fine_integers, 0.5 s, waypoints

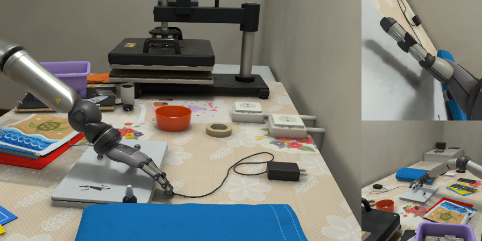R 394 -738 -3, 3 -23 -97, 54 -81 21, 81, tips 102 1 26, 18 103 97, 1 105 101, -14 114 89. Camera 5 -1340 430, 59 72 -35, 78 -63 2
39405,-73795,-270,27861,8248,-587,8060,10245,93,2621,1762,10285,9736,86,10509,10110,-1381,11413,8920

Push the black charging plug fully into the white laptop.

45206,-68181,-270,27557,9369,-564,8060,10246,86,2670,1907,10304,9711,419,10397,10189,-1372,11404,8966
